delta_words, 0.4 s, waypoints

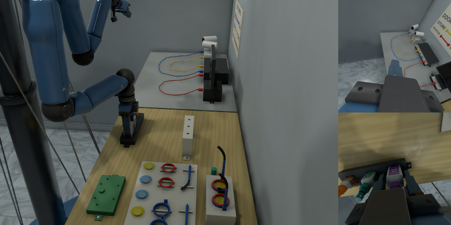R -176 694 1110, 0 100 0, -12 0 -99, 54. L -220 346 1693, 36 58 73, 90 0 -44, 0. Base. Camera 766, 0 49 87, 100 0 0

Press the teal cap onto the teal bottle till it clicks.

R left 1 near 1 ccw 1 open 1 L near 1
